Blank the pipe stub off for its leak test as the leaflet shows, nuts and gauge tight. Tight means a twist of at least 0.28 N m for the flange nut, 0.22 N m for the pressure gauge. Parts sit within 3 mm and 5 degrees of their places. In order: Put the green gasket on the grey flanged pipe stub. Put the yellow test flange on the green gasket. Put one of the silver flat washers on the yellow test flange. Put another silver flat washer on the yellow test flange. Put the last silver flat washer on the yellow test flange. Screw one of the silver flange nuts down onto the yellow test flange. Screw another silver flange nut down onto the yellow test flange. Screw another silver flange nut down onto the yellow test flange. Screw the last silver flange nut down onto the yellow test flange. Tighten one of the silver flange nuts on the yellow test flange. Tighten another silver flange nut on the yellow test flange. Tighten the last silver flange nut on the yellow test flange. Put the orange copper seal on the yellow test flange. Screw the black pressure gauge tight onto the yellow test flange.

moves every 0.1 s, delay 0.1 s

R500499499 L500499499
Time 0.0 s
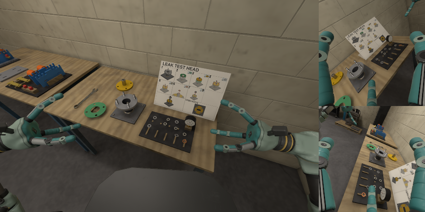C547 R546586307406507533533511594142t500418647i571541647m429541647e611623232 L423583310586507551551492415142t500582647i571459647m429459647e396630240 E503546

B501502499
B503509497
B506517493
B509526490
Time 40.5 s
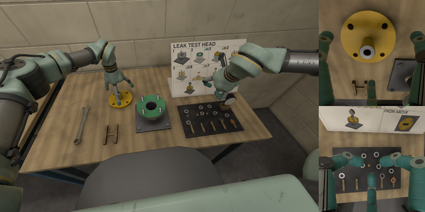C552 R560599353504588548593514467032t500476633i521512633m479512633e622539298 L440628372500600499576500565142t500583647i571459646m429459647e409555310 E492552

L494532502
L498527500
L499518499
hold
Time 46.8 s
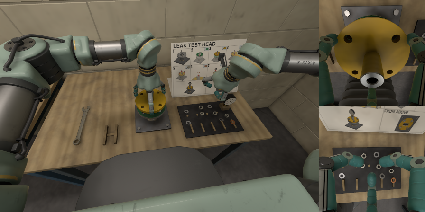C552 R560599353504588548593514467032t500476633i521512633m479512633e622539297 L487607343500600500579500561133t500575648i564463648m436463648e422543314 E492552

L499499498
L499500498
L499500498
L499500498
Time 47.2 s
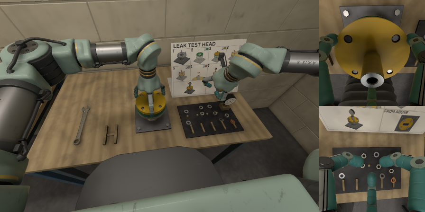C552 R560599353504588548593514467032t500476633i521512633m479512633e622539297 L487610343500600500579500561133t500575648i564463648m436463648e422544314 E492552

L499499498
L500499498
L500499498
L500500498
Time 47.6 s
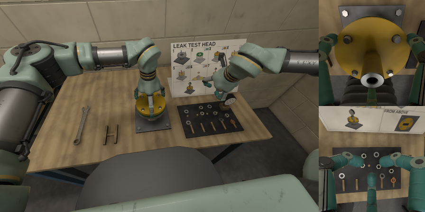C552 R560599353504588548593514467032t500476633i521512633m479512633e622539297 L487612343500600500579500561133t500575648i564463648m436463648e422546314 E492552

L499500498
L499500498
L499498498
L499496498
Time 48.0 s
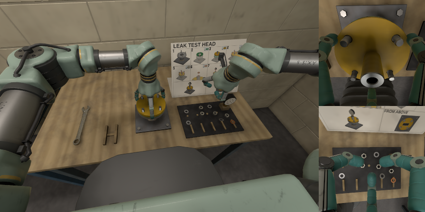C552 R560599353504588548593514467032t500476633i521512633m479512633e622539297 L487614343500600500579500561133t500575648i564463648m436463648e422547314 E492552

hold
hold
L499502499t500478503i471517503m529517503
L499504499t500495501i493504502m507504502
Lt500501500i501500500m499500500
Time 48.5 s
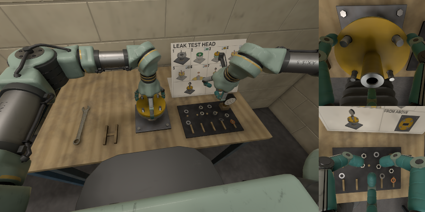C552 R560599353504588548593514467032t500476633i521512633m479512633e622539298 L487615343500600500579500561133t500575648i564463647m435462647e422548315 E492552

Lt500503500i502499500m498499500
Lt500503501i502499501m498499501
Lt500504500i503499501m498499501
Li503498500m498499500
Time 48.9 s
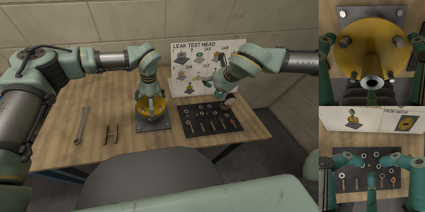C552 R560599354504588548593514467032t500476633i521512633m479512633e622539298 L487615343500600500579500561142t500579648i568461647m432460647e423548315 E492552

Lt500502499
Li501499499m499499499
R499497498 L499497498i501499499
R498489496 L499489498
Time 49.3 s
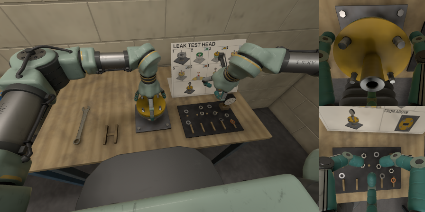C552 R560599354504588548593514467032t500476633i521512633m479512633e622539298 L487616343500600500579500561142t500582647i570460647m430459647e423548315 E492552

R496480493500501500500 L497478498501500500500m499500500
R490478487500504503500 L486469496503500501500
R482485481499509507500 L474465494506500501500
R475501478498512510500 L461465492509500501500
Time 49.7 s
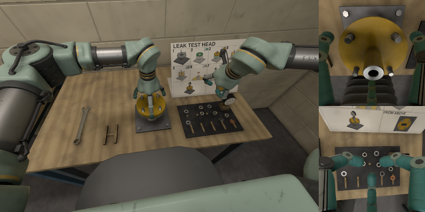C552 R558593351503588548592516465032t500476633i521512633m479512633e621536298 L484608342499600502579499561142t500582647i571459647m429459647e418541313 E492552

R471516477498514512500 L455466491511500501500
R472532478498514511500 L450469491511499502500
R474542479499514511500 L449472491512499502500
R475547480499513510500 L448477490512500502500
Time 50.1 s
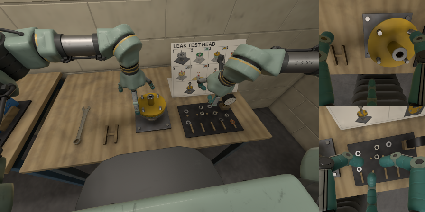C552 R548600343499589545582527449032t500476633i521512633m479512633e617542305 L468596340498599516579492561142t500582647i571459647m429459647e402533305 E492552

R475548480499512511500 L446483489513500502500
R476546480499512510500 L444490489513500502500
R478542482499511509500e482531516 L444495489513499502500
R483532486499508507500e483514514 L451497491511500502500
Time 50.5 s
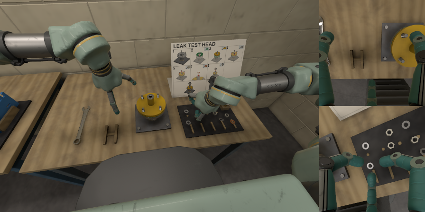C552 R541616337495589545570535438032t500476633i521512633m479512633e612551310 L451591338496595530579485559142t500582647i571459647m429459647e388530295 E492552

R486522490499505505500 L460499492509500502500
R492514493500504504500e476467518 L467499494508500502500
R496509495e478460517 L471499494507499502500
Re485465511 L473499495506500501500
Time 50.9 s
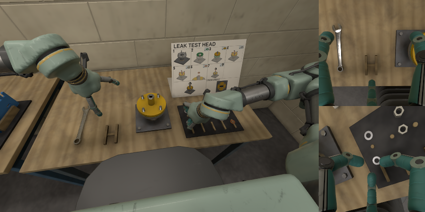C552 R535627333492589545561540432032t500476633i521512633m479512633e603548317 L434591335493590543580479556142t500582647i571459647m429459647e373532280 E492552

R501500498499501500500 L482499496504500500500
L491499497502500500500
hold
hold
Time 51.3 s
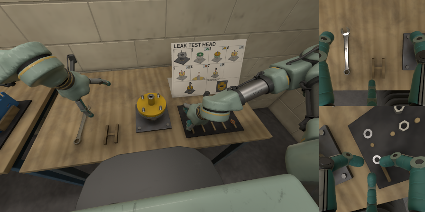C552 R535627333492589544561539431032t500476633i521512633m479512633e602545318 L428591334493588547580476556142t500582647i571459647m429459647e369534276 E492552

hold
hold
hold
R501502499496500499500
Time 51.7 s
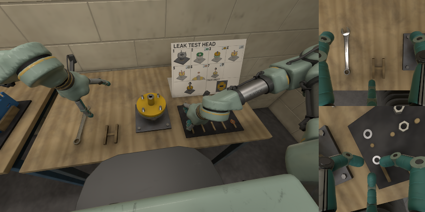C552 R535627333492589544561539431032t500476633i521512633m479512633e602545318 L428591334493588547580477556142t500582647i571459647m429459647e369534276 E492552

R501506500491500498500
R501509501486500498500
R500510501484500498500
R500511501483500497500
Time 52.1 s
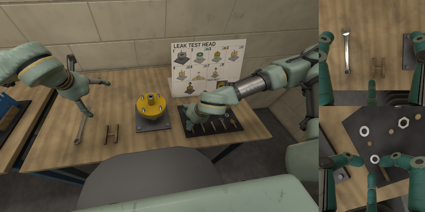C552 R536631333495595531561527426032t500476633i521512633m479512633e602545318 L428591334493588547580477556142t500582647i571459647m429459647e369533276 E492552

R499512500482500497500
R499511501482500497500
R499511501483500498500e487500508
R500512501487500498500e487501508
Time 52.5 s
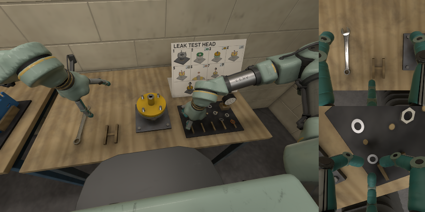C552 R535635333499600509562508422032t500476633i521512633m479512633e598545320 L428591334493588547580477556142t500582647i571459647m429459647e369533276 E492552

R500513500491500499500e491505506
R500512499495500499500e495509504
R501510498
R501506499 L501498499
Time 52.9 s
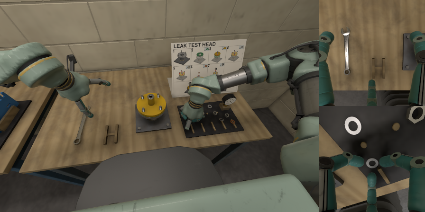C552 R535640332500600500562500422032t500476633i521512633m479512633e596547322 L428591334493588547580477556142t500582647i571459647m429459647e369533276 E492552

hold
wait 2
Rt500505500i496497500m505497500
hold
Rt500505500i495497500
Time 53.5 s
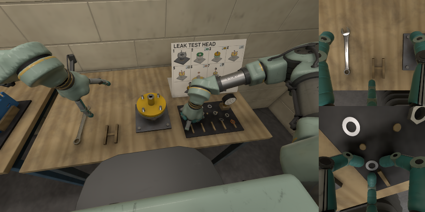C552 R535641333500600500562500422027t500478633i519511633m481511633e596548322 L428590334493588547580477556142t500582647i571459647m429459647e369533276 E492552

Rt500504500i495498500m505497500
Rt500503500i495498500m505497500
Rt500504500i495497500
Rt500499499i499499499m501499499
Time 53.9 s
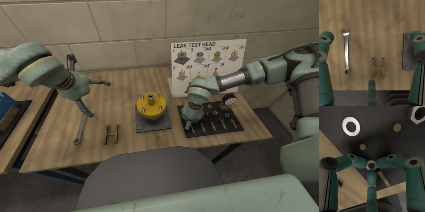C552 R535641333500600500562500422018t500482633i514508633m486508633e596548322 L428591334493588547580477556142t500582647i571459647m429459647e369533276 E492552

Rt500502498i496498497m504498497
Rt500504497i494496495m507496495
Rt500506497i492496495m508496495
hold
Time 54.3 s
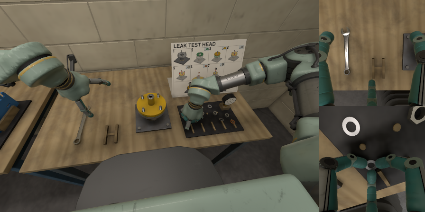C552 R535641333500600500562500422017t500482633i514508633m486508633e596548322 L428591334493588547580477556142t500582647i571459647m429459647e369533276 E492552

hold
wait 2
R500491499
R499482499
R492470501503500501500
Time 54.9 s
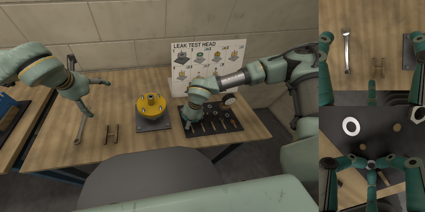C552 R535641333500600500562500422017t500482633i514508633m486508633e596547322 L428591334493588547580477556142t500582647i571459647m429459647e369533276 E492552

R484462503507500502500
R475455505512500503500
R469451508516500504500
R465449508518500506500
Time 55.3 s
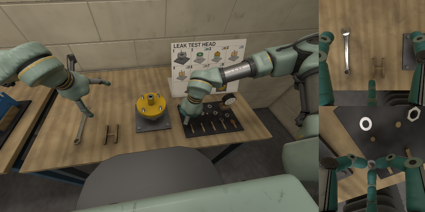C552 R529626335497599510562509422017t500482633i514508633m486508633e594538322 L428590334493588547580477556142t500582647i571459647m429459647e369533276 E492552

R464449509518500507500e483472503
R463450509516499508500e481474503
R461453511514499508500e478476504
R455461513508499507500e471481507
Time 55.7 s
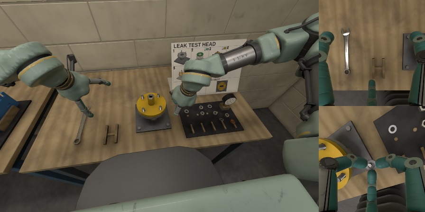C552 R515608339489594531561531427017t500482633i514508633m486508633e587528323 L428591334493588547580477556142t500582647i571459647m429459647e369533276 E492552

R450471516501500505500
R448483518492500500500
R449491518486500496500
R453496516482499493500
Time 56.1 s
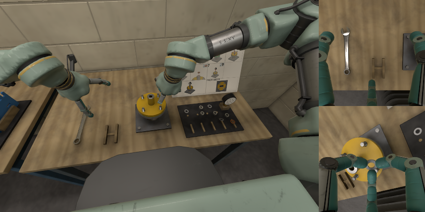C552 R497598345485594530559533427017t500482633i514508633m486508633e571524327 L428590334493588547580477556142t500582647i571459647m429459647e369533276 E492552

R457498514481499492500
R461500513482500491500
R464503512484500491500
R475512507490500494500
